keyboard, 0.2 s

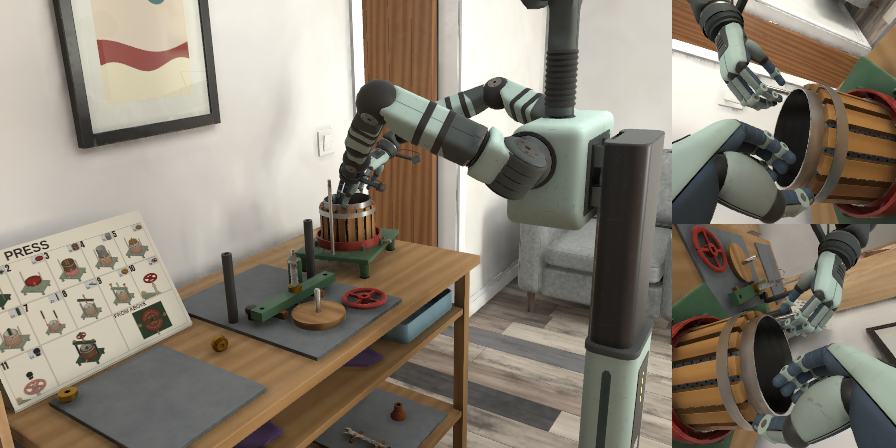R 64 436 1751, -40 91 8, -59 -19 -78, 31, tips 12 18 105, 17 61 105, 4 61 106, -10 62 102. L 4 441 1616, -34 91 25, -15 21 -97, 27, tips 13 -20 105, 17 -60 106, 4 -59 105, -11 -59 102. Base. Camera 643, -1 30 95, 100 5 0

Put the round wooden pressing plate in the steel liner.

R> d36 r20 w5 k6 e3 z19 thumb 0 -7 0 index 0 7 0 middle 0 7 0 ring 0 7 0 L> d4 r4 s39 k1 q1 l2
